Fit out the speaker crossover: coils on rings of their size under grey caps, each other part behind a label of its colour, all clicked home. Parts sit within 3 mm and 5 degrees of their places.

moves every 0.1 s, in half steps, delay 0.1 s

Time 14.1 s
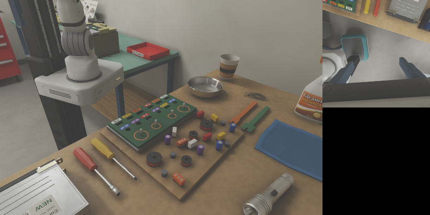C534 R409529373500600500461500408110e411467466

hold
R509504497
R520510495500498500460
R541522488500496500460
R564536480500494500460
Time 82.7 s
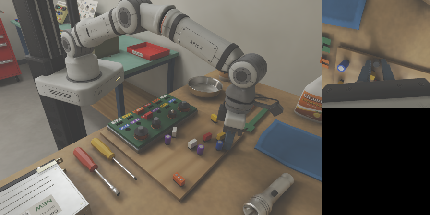C534 R552606365500600500463500407019e483528424

hold
R500498500
R500486500
R500470500
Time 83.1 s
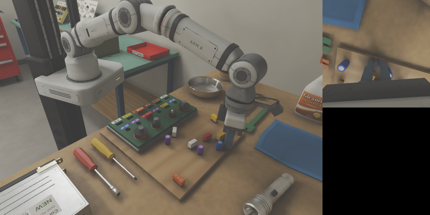C534 R552605365500600500463500407014e482527424

R497450500
R494438503
R478444515
R460460528
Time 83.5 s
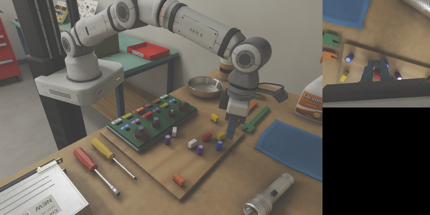C534 R552595365500600500463500407014e481524425

R438474543
R424488554
R418496559
R417498558
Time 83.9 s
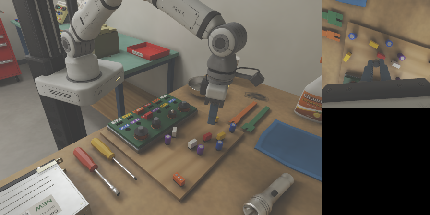C534 R536590376500600499463500407014e469500434

R418500556
R420500558
R428500552
R438502543
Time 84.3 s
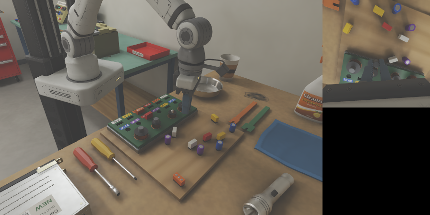C534 R519590388500600499463500407014e457487443

R457504530
R476504518
R489504508
hold
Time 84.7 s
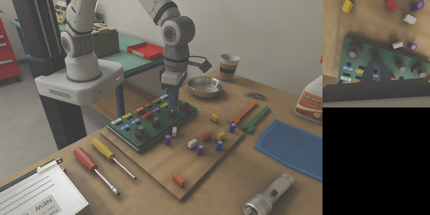C534 R513591393500600500463500407014e453483446

hold
hold
R503506500
R503510500
R501512499
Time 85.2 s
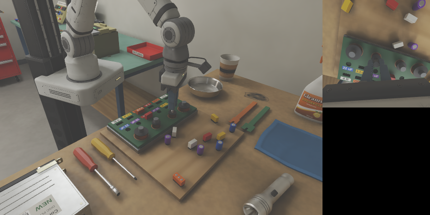C534 R513592393500600500463500407014e454483446

R500512500
R499514501
R500516500
R500518500
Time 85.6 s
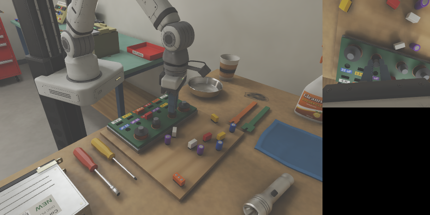C534 R513595393500600500463500407014e455484445

R500518500
R500524500
R500530500
R501530499
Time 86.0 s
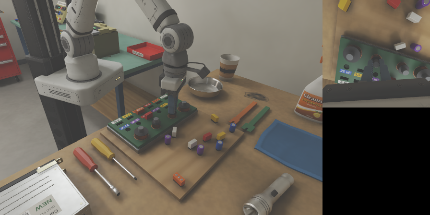C534 R513595393500600499463500407014e455484444

hold
hold
R501516499
R500504500
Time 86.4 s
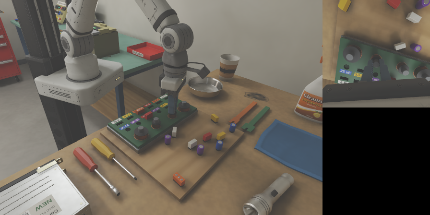C534 R513596393500600500463500407014e455485444

R500500500
R500500500500500500511
hold
hold
